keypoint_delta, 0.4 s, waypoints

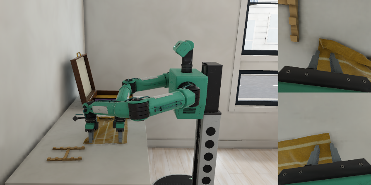R -102 666 1402, 1 100 -1, 1 -1 -100, 30. L -281 667 1391, -1 100 0, -2 -1 100, 30. Base. Camera 686, 0 25 97, 100 -2 0

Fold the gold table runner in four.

R500505500499500499499500499 L501506500 B500500500
